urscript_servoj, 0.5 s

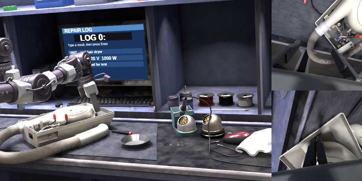R joints 75 9 -6 28 -5 -94 53, 751 -324 982, 13 -17 -98, -81 -59 -1, 5. L joints 134 -14 -134 83 -37 48 -167, 508 -79 1077, 0 0 -100, 0 -100 0, 104. Torso joints 735. Camera -829 -1183 1507, 89 38 -24, 37 -92 -10
servoj([1.3060, 0.1552, -0.1098, 0.4871, -0.0889, -1.6356, 0.9186]) # right
rq_move(242) # right
servoj([2.3339, -0.2483, -2.3383, 1.4428, -0.6480, 0.8373, -2.9092]) # left
rq_move(0) # left
set_torso([0.735])

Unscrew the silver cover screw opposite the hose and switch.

servoj([1.3992, 0.1959, 0.0073, 0.2826, -0.3501, -1.5195, 0.4328]) # right
rq_move(255) # right
servoj([2.3322, -0.2507, -2.3401, 1.4381, -0.6478, 0.8399, -2.9108]) # left
